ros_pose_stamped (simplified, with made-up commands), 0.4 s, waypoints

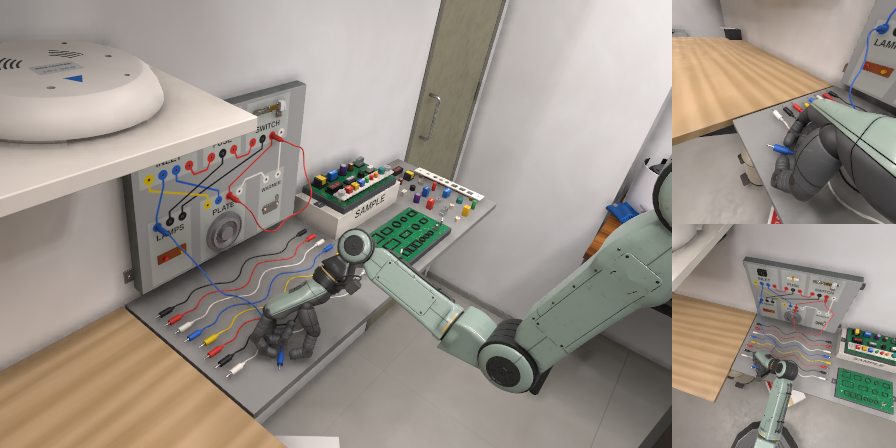R 361 428 1, -47 13 -87, 27 96 0, 9, tips 22 36 129, 23 76 130, 8 52 90, -13 48 80. Base. Camera -302 610 790, 78 -29 -55, -26 -96 13
pose: {position: {x: 0.3605, y: 0.4276, z: 0.0010}, orientation: {x: -0.132, y: -0.959, z: -0.033, w: 0.249}}
gripper: {position: 0.0089}
thumb: {thumb_x: 0.0220, thumb_y: 0.0362, thumb_z: 0.1286}
index: {index_x: 0.0235, index_y: 0.0763, index_z: 0.1303}
middle: {middle_x: 0.0084, middle_y: 0.0521, middle_z: 0.0898}
ring: {ring_x: -0.0135, ring_y: 0.0482, ring_z: 0.0800}
base: {forward: 0.0000, left: 0.0000, turn_left: 0.000}

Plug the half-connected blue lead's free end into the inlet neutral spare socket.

pose: {position: {x: 0.3601, y: 0.4244, z: -0.0038}, orientation: {x: -0.132, y: -0.959, z: -0.035, w: 0.247}}
gripper: {position: 0.0091}
thumb: {thumb_x: 0.0220, thumb_y: 0.0360, thumb_z: 0.1286}
index: {index_x: 0.0233, index_y: 0.0760, index_z: 0.1305}
middle: {middle_x: 0.0083, middle_y: 0.0521, middle_z: 0.0900}
ring: {ring_x: -0.0135, ring_y: 0.0482, ring_z: 0.0801}
